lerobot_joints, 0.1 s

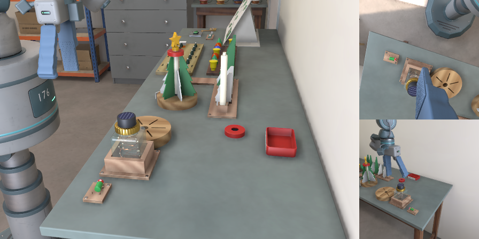R joints 34 15 125 0 40 -34, 374 -234 262, 0 0 -100, 0 100 0, 90. Torso joints 244. Base. Camera 721 -941 500, -13 88 -45, 99 14 -3
{"j1.pos": 34.2, "j2.pos": 14.9, "j3.pos": 125.1, "j4.pos": 0.1, "j5.pos": 39.7, "j6.pos": -34.1, "grip.pos": 100, "t1.pos": 244.3, "forward.pos": 0.0, "left.pos": 0.0, "turn_left.pos": 0.0}

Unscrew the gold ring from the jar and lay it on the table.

{"j1.pos": 33.8, "j2.pos": 15.5, "j3.pos": 124.5, "j4.pos": -0.1, "j5.pos": 39.8, "j6.pos": -33.7, "grip.pos": 100, "t1.pos": 244.3, "forward.pos": 0.0, "left.pos": 34.5, "turn_left.pos": 0.0}
